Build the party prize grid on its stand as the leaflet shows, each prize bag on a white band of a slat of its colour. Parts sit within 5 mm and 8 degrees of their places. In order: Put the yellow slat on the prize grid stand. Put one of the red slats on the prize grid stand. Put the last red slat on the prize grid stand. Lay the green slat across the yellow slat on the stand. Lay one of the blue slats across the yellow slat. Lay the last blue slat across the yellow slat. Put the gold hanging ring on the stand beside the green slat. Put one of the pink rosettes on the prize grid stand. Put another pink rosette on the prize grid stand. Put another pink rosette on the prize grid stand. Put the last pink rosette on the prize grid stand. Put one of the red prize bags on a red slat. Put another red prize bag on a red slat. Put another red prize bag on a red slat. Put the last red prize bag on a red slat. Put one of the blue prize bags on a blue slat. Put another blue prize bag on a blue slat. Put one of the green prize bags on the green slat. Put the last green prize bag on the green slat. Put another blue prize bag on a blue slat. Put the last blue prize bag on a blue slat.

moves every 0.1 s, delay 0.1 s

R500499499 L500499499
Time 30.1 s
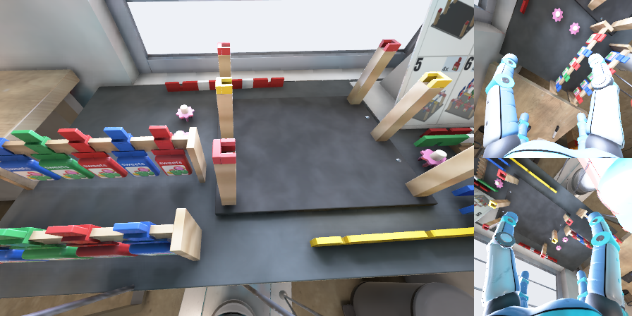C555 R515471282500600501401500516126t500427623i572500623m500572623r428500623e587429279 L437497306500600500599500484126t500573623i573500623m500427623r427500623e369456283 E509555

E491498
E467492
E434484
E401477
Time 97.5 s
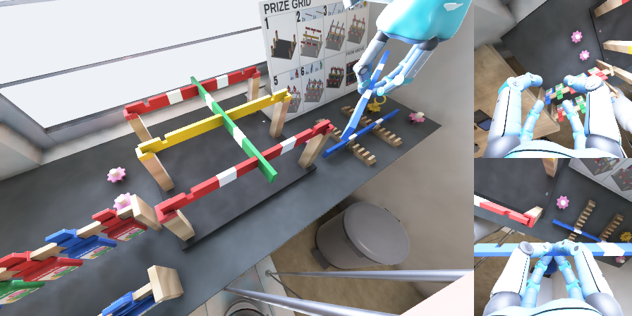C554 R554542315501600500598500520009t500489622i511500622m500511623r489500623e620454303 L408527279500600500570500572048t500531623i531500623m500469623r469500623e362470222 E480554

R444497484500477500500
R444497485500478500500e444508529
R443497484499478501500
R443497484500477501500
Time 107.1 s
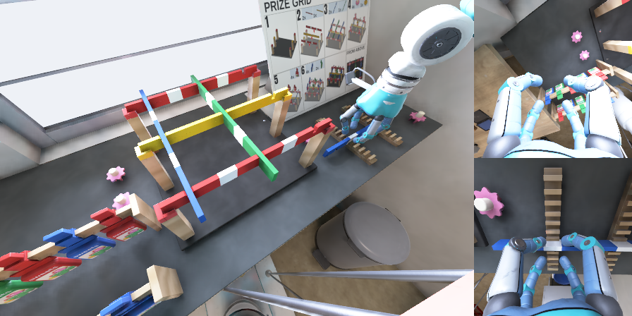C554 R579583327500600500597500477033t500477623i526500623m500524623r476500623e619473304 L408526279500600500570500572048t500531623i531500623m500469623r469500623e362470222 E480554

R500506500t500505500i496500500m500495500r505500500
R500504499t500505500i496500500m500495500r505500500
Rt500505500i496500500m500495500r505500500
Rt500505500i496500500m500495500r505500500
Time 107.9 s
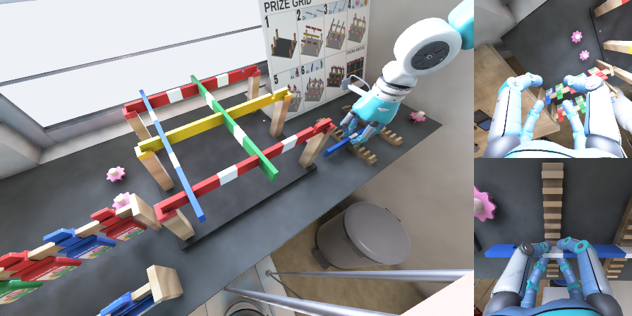C554 R578586327500600500597500477013t500488624i516500623m500514624r486500624e618475305 L408526279500600500570500572048t500531623i531500623m500469623r469500623e362470222 E480554

Ri495500500m500500499
Ri497500500
Rt500508496i490500494m500488494r511500494
Rt500515492i481500487m500478487r522500488
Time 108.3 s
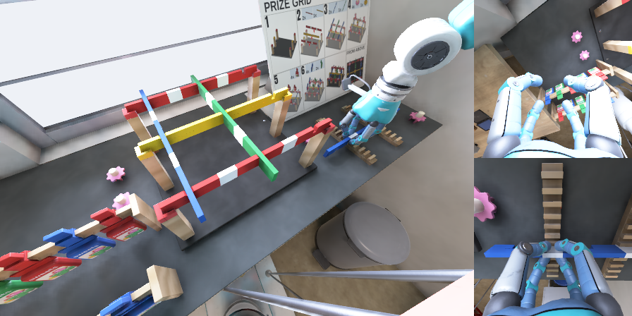C554 R579586327500600500597500477015t500487623i513500624m500515623r485500623e618475304 L408526279500600500570500572048t500531623i531500623m500469623r469500623e362470222 E480554

R500498500t500520488i474500480m500472480r527500481
R500490500t500518489i475500482m500473482r525500483
R500480500r525500483
R500467499
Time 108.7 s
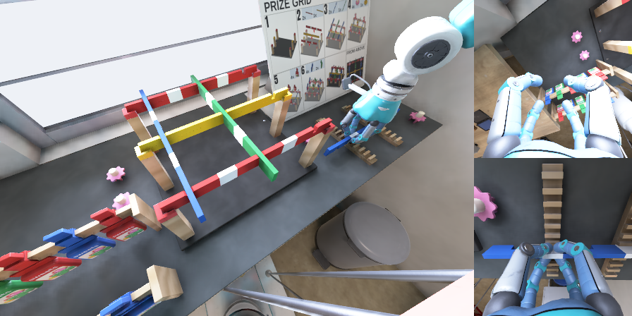C554 R578585327500600500597500477008t500490622i511500622m500512622r488500622e618474304 L408526279500600500570500572048t500531623i531500623m500469623r469500623e362470222 E480554

R500457498m500474481
R499447498500498500500
R496441499500496500500e511466487
R490440497499491500500e507467489
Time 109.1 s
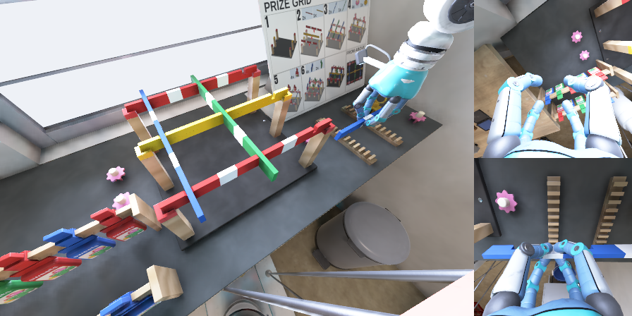C554 R578567327500600500597500478008t500490622i511500622m500512622r488500622e624463300 L408526279500600500570500572048t500531623i531500623m500469623r469500623e362470222 E480554

R483442496499485500500
R474447494500477500500
R465452493500470500500
R457458491499463500500
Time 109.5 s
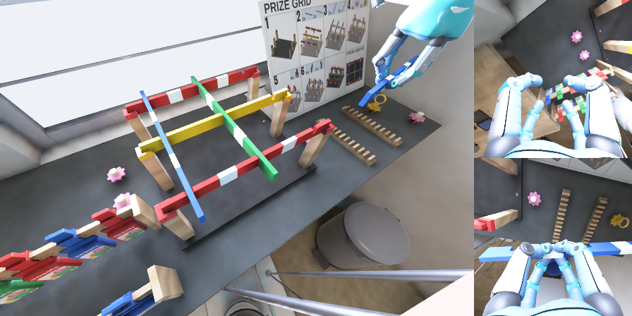C554 R571543326500600500600500499008t500490622i511500622m500512622r488500622e626452296 L408526279500600500570500572048t500531623i531500623m500469623r469500623e362470222 E480554

R453464491499459500500i476500483
R451467490500456501500e470490523
R450470490500456501500
R449480490500455501500
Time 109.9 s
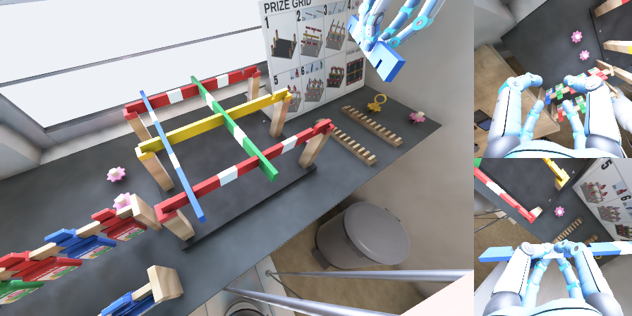C554 R551527323500600499583500556008t500490622i511500622m500512622r488500622e616447304 L408526279500600500570500572048t500531623i531500623m500469623r469500623e362470222 E480554

R450494491500456501500
R460519493500466500500
R473541495500477500500
R487547496500488501500e480527512
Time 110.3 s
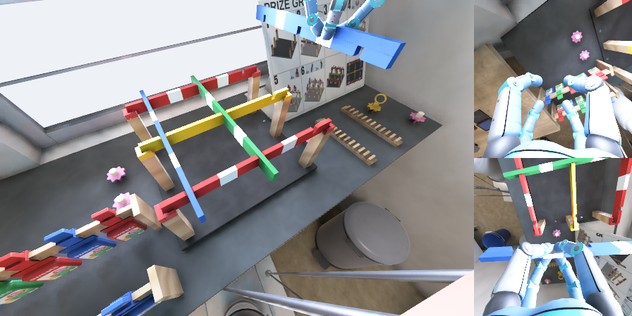C554 R530525319501600499536500593008t500490622i511500622m500512622r488500622e599449315 L408526279500600500570500572048t500531623i531500623m500469623r469500623e362470222 E480554

R496542498500496501500e487522507
R500531499e493517504
R500520499e497513502
R501510499t500517489i477501484m501473481
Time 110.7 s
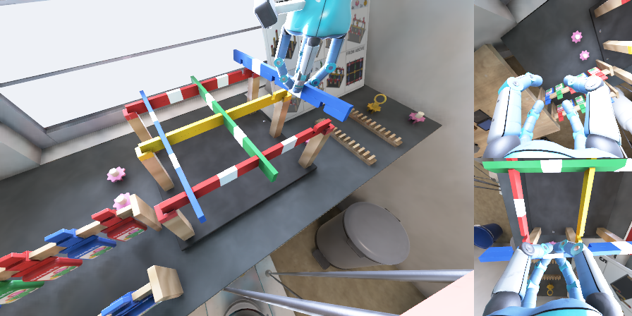C554 R526544318501600499525501597008t500490622i511500622m500512622r488500622e592460319 L408527279500600500570500572048t500531623i531500623m500469623r469500623e362470222 E480554

R501503499
Rm501473481
Rm501473480
Ri477501484m501473480
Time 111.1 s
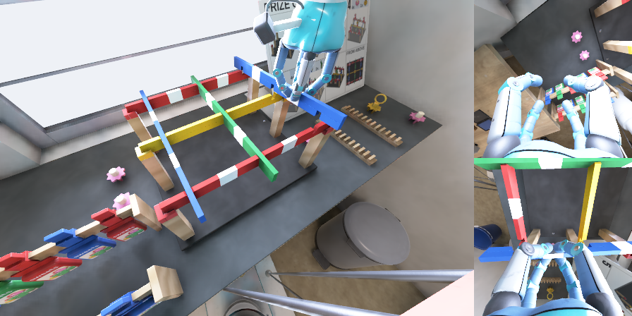C554 R526547318501600499525501597008t500490622i511500622m500512622r488500622e592461319 L408526279500600500570500572048t500531623i531500623m500469623r469500623e362470222 E480554

Ri477501484m501473480
Ri477501484m501473480r524501483
Ri477501484m502473480r524501483
Ri477501484m502473480r524501483
R500499499503499501500i477501484m502473480r524501483
R500499498506499503500i477501484m502473480r524501483
R501499498506499503500i477501484m502473480r524501483
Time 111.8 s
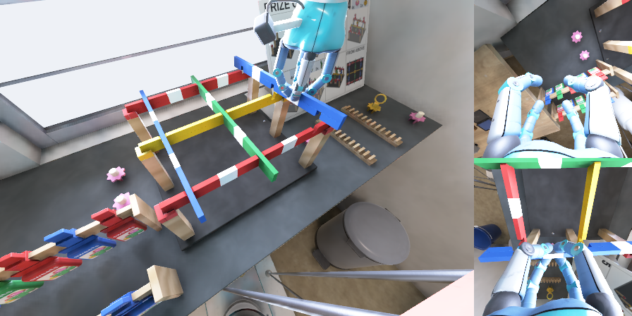C554 R526547318500600501524499597008t500490622i511500622m500512622r488500622e592461319 L408526279500600500570500572048t500531623i531500623m500469623r469500623e362470222 E480554

R501499498505499502500i477501484m502473480r524501483
R500499499504499501500i477501484m502473480r524501483
R500499499t501517488i477501484m502473480r524501483
Rm502473480r524501483
